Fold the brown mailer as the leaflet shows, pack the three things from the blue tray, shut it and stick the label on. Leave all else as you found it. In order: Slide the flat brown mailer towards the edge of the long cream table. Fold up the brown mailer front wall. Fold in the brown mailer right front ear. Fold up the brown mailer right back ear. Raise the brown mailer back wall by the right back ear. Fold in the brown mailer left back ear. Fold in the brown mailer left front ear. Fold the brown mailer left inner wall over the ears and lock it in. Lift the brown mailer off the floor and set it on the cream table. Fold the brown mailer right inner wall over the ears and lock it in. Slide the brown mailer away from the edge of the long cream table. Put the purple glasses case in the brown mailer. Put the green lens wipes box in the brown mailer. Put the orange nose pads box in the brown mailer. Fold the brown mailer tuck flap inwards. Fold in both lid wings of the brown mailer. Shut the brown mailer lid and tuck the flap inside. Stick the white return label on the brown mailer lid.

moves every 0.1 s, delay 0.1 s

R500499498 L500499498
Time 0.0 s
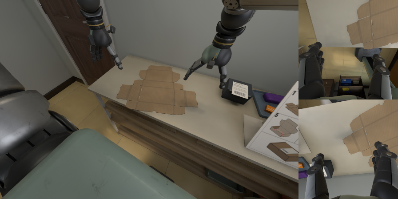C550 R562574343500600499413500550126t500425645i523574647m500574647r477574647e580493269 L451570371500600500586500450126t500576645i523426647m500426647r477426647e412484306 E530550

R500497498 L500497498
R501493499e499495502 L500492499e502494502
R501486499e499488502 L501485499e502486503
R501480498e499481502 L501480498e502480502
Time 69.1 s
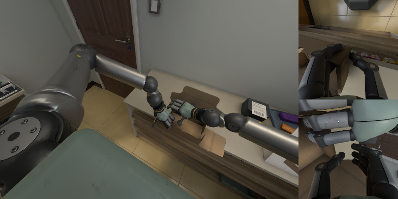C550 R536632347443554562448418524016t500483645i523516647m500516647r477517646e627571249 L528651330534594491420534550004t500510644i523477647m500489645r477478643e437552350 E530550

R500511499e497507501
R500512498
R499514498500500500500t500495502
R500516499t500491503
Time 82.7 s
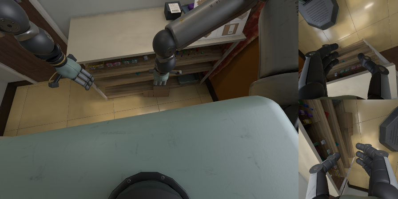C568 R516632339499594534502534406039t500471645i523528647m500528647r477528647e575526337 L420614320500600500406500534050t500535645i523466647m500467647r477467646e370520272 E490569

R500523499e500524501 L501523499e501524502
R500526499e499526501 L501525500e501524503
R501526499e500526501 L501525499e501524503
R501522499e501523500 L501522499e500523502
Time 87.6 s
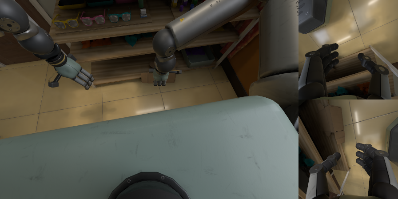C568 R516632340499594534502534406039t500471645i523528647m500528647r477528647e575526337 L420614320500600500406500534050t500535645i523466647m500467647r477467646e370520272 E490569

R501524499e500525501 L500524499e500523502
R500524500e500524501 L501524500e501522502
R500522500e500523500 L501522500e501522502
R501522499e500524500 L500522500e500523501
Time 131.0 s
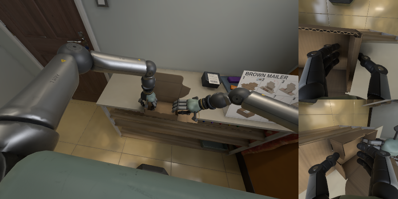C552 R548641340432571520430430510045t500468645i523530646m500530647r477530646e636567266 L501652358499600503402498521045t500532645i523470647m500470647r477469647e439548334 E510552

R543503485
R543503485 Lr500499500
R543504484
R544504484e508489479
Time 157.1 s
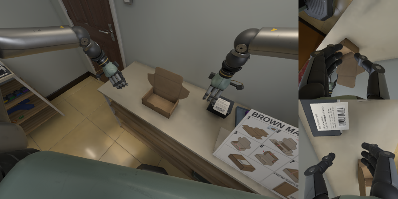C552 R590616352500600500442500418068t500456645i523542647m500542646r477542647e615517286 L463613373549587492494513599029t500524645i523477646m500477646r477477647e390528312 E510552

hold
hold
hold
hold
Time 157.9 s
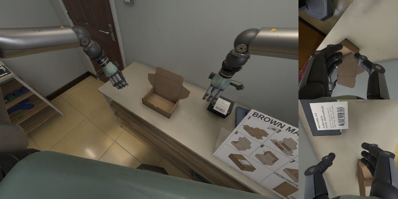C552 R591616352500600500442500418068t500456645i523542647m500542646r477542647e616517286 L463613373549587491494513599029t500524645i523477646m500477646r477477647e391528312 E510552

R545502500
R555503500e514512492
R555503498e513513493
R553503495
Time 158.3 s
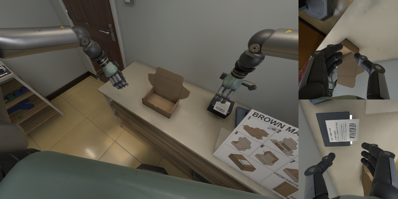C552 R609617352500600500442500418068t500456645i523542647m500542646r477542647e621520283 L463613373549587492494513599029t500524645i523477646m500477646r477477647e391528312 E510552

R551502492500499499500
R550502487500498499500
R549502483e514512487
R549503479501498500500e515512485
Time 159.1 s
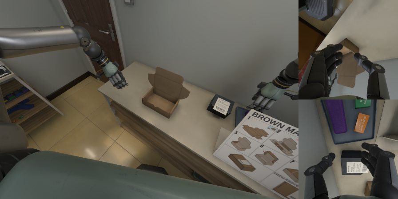C552 R652621339500600500447500415068t500456645i523542647m500542646r477542647e633527270 L463613373549587492494513599029t500524645i523477646m500477646r477477647e391528312 E510552

R545503474500498500500
R547503473500497499500
R543503476500497499500e503511499
R525502484e501510503
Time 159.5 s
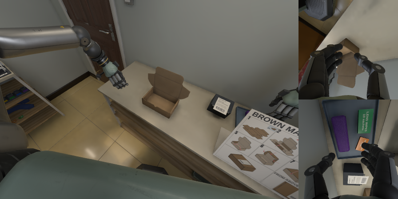C552 R672622328500600500450500413068t500456645i523542647m500542646r477542647e637530264 L463613373549587492494513599029t500524645i523477646m500477646r477477647e391528312 E510552

R508500494
R499498499
hold
R498501500
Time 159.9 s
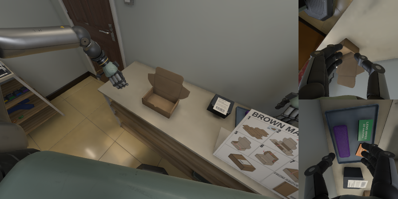C552 R676623326500600500451500413068t500456645i523542647m500542646r477542647e638533264 L463613373549587492494513599029t500524645i523477646m500477646r477477647e391528313 E510552

R501517505500499500500
R504534510
R504542513500498500500e489533529
R504541512e485538529
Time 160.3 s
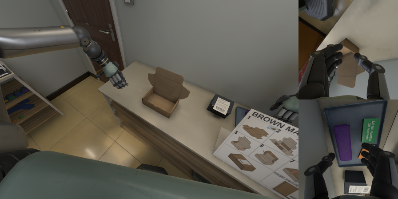C552 R678632329500600500452499412068t500456645i523542647m500542646r477542647e636537269 L463613373549587492494513599029t500524645i523477646m500477646r477477647e391528313 E510552

R502534507e486532522
R500524502501499499500e492522512
R499518499e495516507
R499515498e495513507
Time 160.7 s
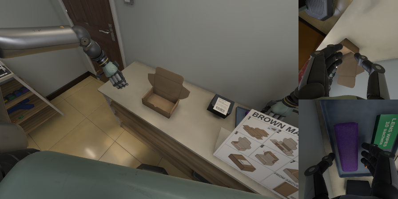C552 R678647332500600500454500411068t500456645i523542647m500542646r477542647e631550277 L463613373549587492494513599029t500524645i523477646m500477646r477477647e391528312 E510552

R499509499e495509506
R499502500e497504505
hold
hold
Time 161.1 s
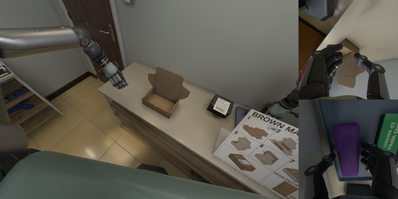C552 R679649332501600501454501411066t500458644i523542647m500542646r477542647e631552278 L463613373549587492494513599029t500524645i523477646m500477646r477477647e392528313 E510552

Rt500502501i500498500m500498500r500498500
Rt500505500i500495500m500495500r500495500
hold
Rt500505500i500495500m500495500r500495500
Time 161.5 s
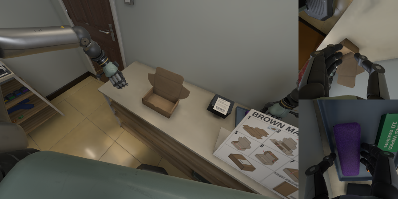C552 R679649333501600501454502411062t500459645i523539647m500539646r477539647e631552278 L463613373549587492494513599029t500524645i523477646m500477646r477477647e392528313 E510552

Rt500505500i500495500m500495500r500495500
R497501496i500495500m500495500r500495500
Rt500505500i500495500m500495500r500495500
Rt500500501i500495500m500495500r500495500
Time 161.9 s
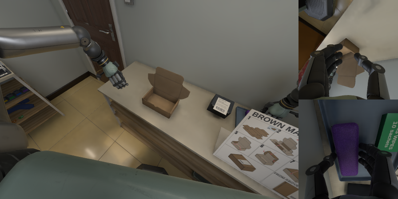C552 R679649333501600501454502411056t500460645i523534647m500534647r477534647e631552277 L463613373549587492494513599029t500524645i523477646m500477646r477477647e391528313 E510552

Rt500502500i500499500m500499500r500499500
Rt500506500i500499500m500499500r500499500
Rt500511498i500498499m500498499r500498499
Rt500511499i500497499m500497499r500497499
Ri500496499m500496499r500496499
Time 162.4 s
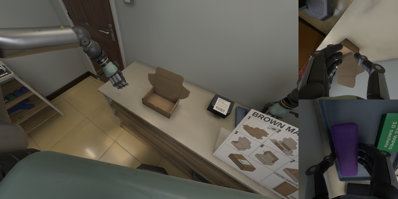C552 R679649333501600502454502411055t500460645i523533647m500533647r477533647e632552277 L463613373549587492494513599029t500524645i523477646m500477646r477477647e391528313 E510552

hold
hold
R495483495
R493464493
R493451494
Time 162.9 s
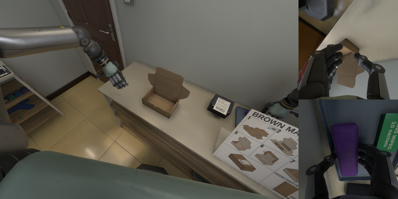C552 R678647332501600501454501411054t500461645i523533646m500533646r477533646e632550276 L463613373549587491494513599029t500524645i523477646m500477646r477477647e391528312 E510552

R490452494
R481455499
R471463504499501501500
R460474510499503500500
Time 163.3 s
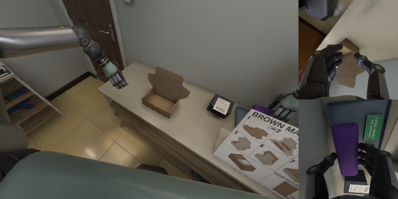C552 R674628331500600501454501411054t500461645i523533646m500533646r477533646e636538268 L463613373549587492494513599029t500524645i523477646m500477646r477477647e391528313 E510552

R452487514500503500500
R449494516500503500500e496493505
R448496517500503501500e492490511
R447496518500503501500e489490516
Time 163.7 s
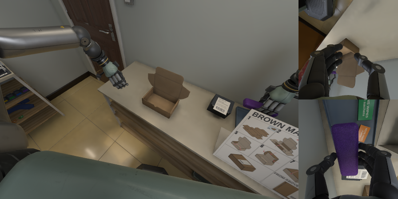C552 R655621336501600500450500413054t500461645i523533646m500533646r477533646e637534266 L463613373549587491494513599029t500524645i523477646m500477646r477477647e391528313 E510552

R447497517500503501500
R448497516500503500500
R449498513500503500500e486493519
R447499508e487491516
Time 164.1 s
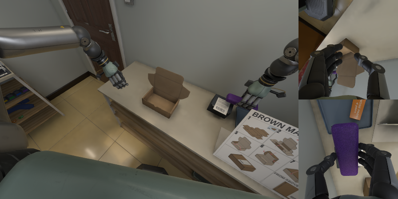C552 R633620344501600500446500416054t500461645i523533646m500533646r477533646e633531272 L463613373549587491494513599029t500524645i523477646m500477646r477477647e391528312 E510552

R446499501500502501500e490495512
R446500493e494499508
R449501486e495499506
R450502481e494492505
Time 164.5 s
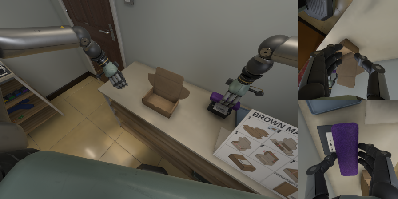C552 R610621345500600500444500417054t500462645i523533646m500533646r477533646e629528277 L463613373549587491494513599029t500524645i523477646m500477646r477477647e391528312 E510552

R451503479e493492506
R450503478e492496509
R450503479e490500512
R449503483e484499518
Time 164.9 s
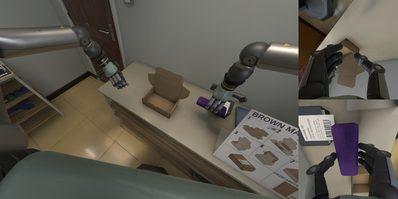C552 R588622337500600500444500417054t500462645i523533646m500533646r477533646e627526279 L463613373549587492494513599029t500524645i523477646m500477646r477477647e391528313 E510552

R448503489
R449503501
R450504511
R451503521
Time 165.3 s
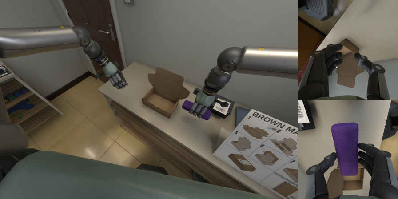C552 R566624333501600500444500417054t500462645i523533646m500533646r477533646e618525288 L463613373549587492494513599029t500524645i523477646m500477646r477477647e392528313 E510552

R454503526
R455503528
R456503529e451504526
R457503529e450504522
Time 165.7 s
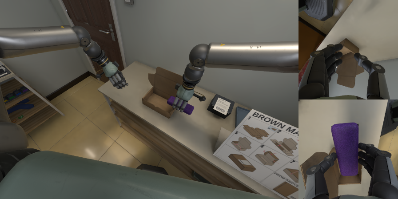C552 R545626344500600499444500417054t500462645i523533646m500533646r477533646e600528302 L463613373549587492494513599029t500524645i523477646m500477646r477477647e392528312 E510552

R457502530e449507519
R457502529e447509516
R460503526e448509512
R476502516
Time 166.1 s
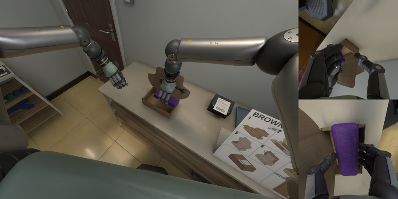C552 R526627357500600499444499417054t500462645i523533646m500533646r477533646e578530310 L463613373549587492494513599029t500524645i523477646m500477646r477477647e392528312 E510552

hold
hold
hold
hold
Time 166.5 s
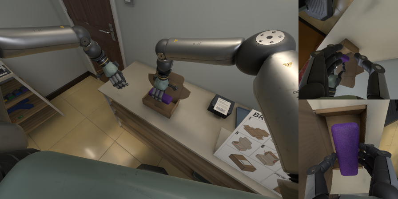C552 R520628361500600500444500417054t500462645i523533646m500533646r477533646e570531311 L464613373549587492494513599029t500524645i523477646m500477646r477477647e392528312 E510552

hold
R500499500
R501499500
hold
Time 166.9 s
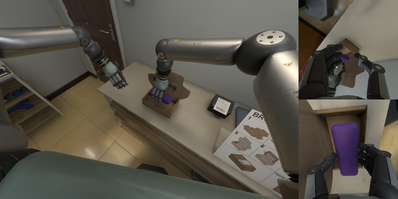C552 R520628362500600500444500417054t500462645i523533646m500533646r477533646e570531311 L463613373549587492494513599029t500524645i523477646m500477646r477477647e392528312 E510552

hold
R504519499
R507538500
R507541500500501500500
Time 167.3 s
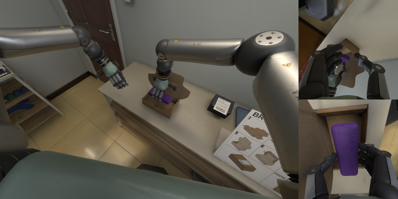C552 R520631362500600500444500417054t500462645i523533646m500533646r477533646e570533312 L463613373549587492494513599029t500524645i523477646m500477646r477477647e392528312 E510552

R504531501
R502524499
R501519498
R501510498
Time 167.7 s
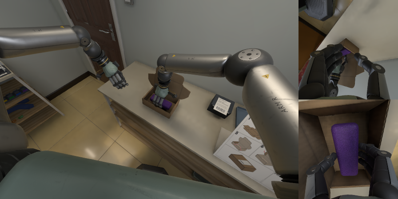C552 R522647362500600500443500418054t500462645i523533646m500533646r477533646e569543313 L463613373549587491494513599029t500524645i523477646m500477646r477477647e392528312 E510552

hold
hold
hold
Rt500505499i500498500m500498500r500498500
Rt500499500i500499500m500499500r500499500
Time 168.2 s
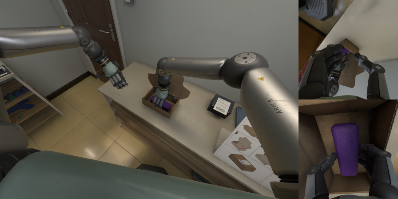C552 R522649362500600500443500418054t500462645i523533646m500533646r477533646e568545313 L463613373549587492494513599029t500524645i523477646m500477646r477477647e392528312 E510552

Ri500501500m500501500r500501500
hold
Rt500499500i500501500m500501500r500501500
Ri500502500m500502500r500502500
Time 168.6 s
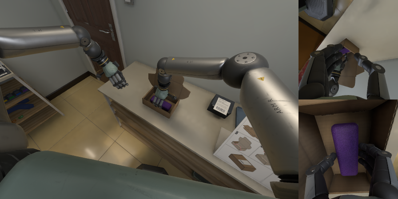C552 R522649362500600500443500418056t500460645i523534647m500534646r477534647e568545313 L463613373549587492494513599029t500524645i523477646m500477646r477477647e392528312 E510552

Rt500497500i500503500m500503500r500503500
hold
Rt500498500i500503500m500503500r500503500
hold
hold
Ri500503500
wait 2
Rt500498500i500503500r500502500
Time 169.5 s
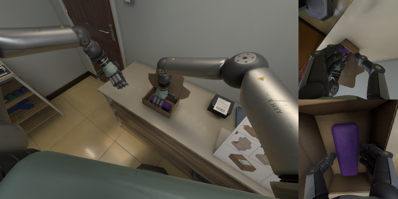C552 R522649362500600500443500418062t500458645i523537647m500538646r477538647e568545313 L463613373549587492494513599029t500524645i523477646m500477646r477477647e392528312 E510552

hold
R501499498i500503500
hold
hold
R500476497t500497500i500506500m500503500r500504500
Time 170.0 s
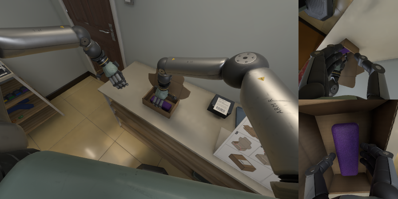C552 R522649362500600500443500418063t500457645i523538647m500538646r477539647e569545313 L463613373549587492494513599029t500524645i523477646m500477646r477477647e392528312 E510552

R500454495
R504448488t500498500i500503500
R510455479t500501500i500499500r500501500e522469492
R524472473r500499500
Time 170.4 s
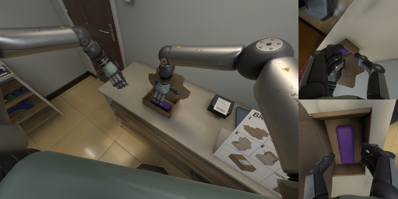C552 R523632359500600500443500418068t500455645i523543647m500541646r477542647e573535312 L463613373549587491494513599029t500524645i523477646m500477646r477477647e392528312 E510552

R537486470
R545494469
R546497470
R545498470
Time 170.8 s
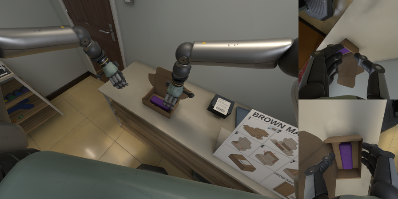C552 R539626347500600500443500418067t500456645i523542647m500541646r477541647e591528306 L463613373549587491494513599029t500524645i523477646m500477646r477477647e392528312 E510552

R545497471e542494475
R546497473
R549497477
R551498486
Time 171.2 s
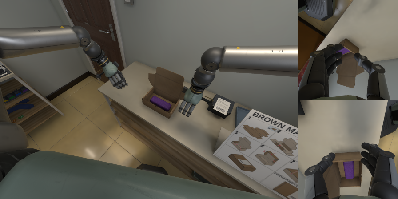C552 R559625335500600500443500418067t500456645i523542647m500541646r477541647e611526294 L463613373549587491494513599029t500524645i523477646m500477646r477477647e392528312 E510552

R553498496
R553499506
R551499513e514501485
R549499516e508499490
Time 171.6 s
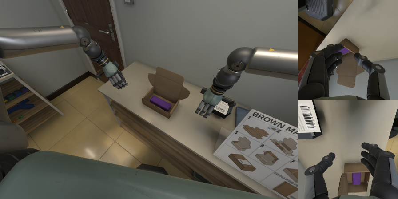C552 R581625335500600500443500418067t500456645i523542647m500541646r477541647e624528283 L463613373549587492494513599029t500524645i523477646m500477646r477477647e391528313 E510552

R549499517e506501493
R550499515e505501494
R551499511
R552499502501499499500
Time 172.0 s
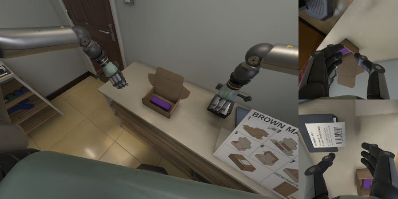C552 R603625342499600499443499418067t500456645i523542647m500541646r477541647e628527278 L463613373549587492494513599029t500524645i523477646m500477646r477477647e391528312 E510552

R551500492
R549500483
R548500476500499500500
R545501472
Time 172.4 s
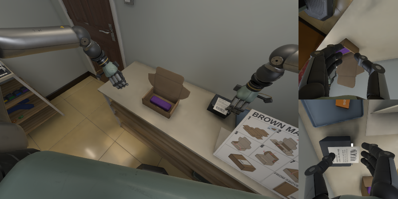C552 R625625339500600500444500417067t500456645i523542647m500541646r477541647e634529270 L463613373549587492494513599029t500524645i523477646m500477646r477477647e391528312 E510552

R545502470500499499500e514503472
R543502471e512502473
R543503470500499499500e510505477
R543505469500499500500e509507477
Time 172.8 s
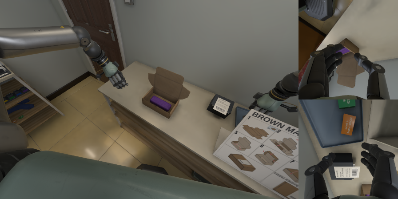C552 R645626326500600500445500416067t500456645i523542647m500541646r477541647e640531257 L463613373549587492494513599029t500524645i523477646m500477646r477477647e391528313 E510552

R543506469500499500500
R543506469
R543506469500499499500e506513483
R542506469
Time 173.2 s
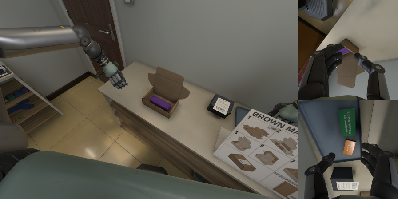C552 R664629313499600500447500415067t500456645i523542647m500541646r477541647e644534246 L463612373549587492494513599029t500524645i523477646m500477646r477477647e391528313 E510552

R539506471
R524502482
hold
hold
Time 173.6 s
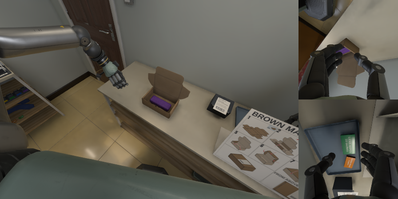C552 R677631304500600500447500415067t500456645i523542647m500541646r477541647e646539240 L463612373549587492494513599029t500524645i523477646m500477646r477477647e391528313 E510552

hold
hold
R499499499
hold
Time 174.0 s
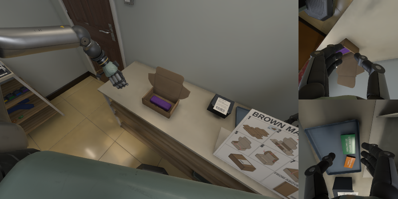C552 R677631304500600500447500415067t500456645i523542647m500541646r477541647e646538240 L463612373549587491494513599029t500524645i523477646m500477646r477477647e391528313 E510552

R498499499
hold
hold
hold
R498521500e500510507
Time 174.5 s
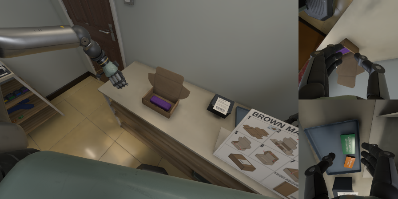C552 R677631304500600500447500415067t500456645i523542647m500541646r477541647e646539240 L463612373549587492494513599029t500524645i523477646m500477646r477477647e391528313 E510552

R497541500500501500500e500518510
R498541499e500517510
R499530500e499514509
R500520501e499511509
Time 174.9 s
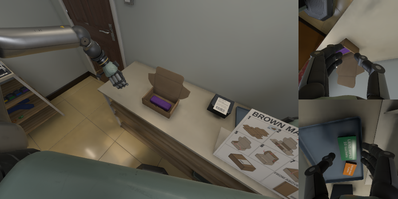C552 R676644304500600500446500416067t500456645i523542647m500541646r477541647e646544243 L463613373549587492494513599029t500524645i523477646m500477646r477477647e391528313 E510552

R501512502
R502510504
R503511505
R503511504i500496502
